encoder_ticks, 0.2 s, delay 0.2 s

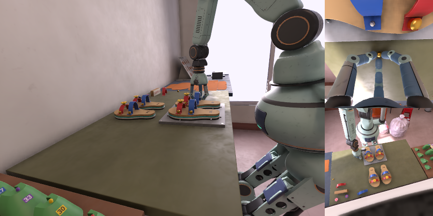R joints 28 28 128 14 16 -10, 307 -184 15, 1 0 -100, 85 -53 1, 12, tips 0 -14 146, 12 8 146, -11 6 145. Torso joints 260. Base. Camera 199 699 254, 33 -90 -29, -94 -32 -8
2372,2365,3506,2211,2236,1938,12,0,-14,146,12,8,146,-11,6,145,260,0,0,2048

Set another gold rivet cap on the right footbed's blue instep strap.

2372,2341,3510,2196,2255,1954,9,0,-12,146,11,5,145,-12,6,145,260,0,0,2048
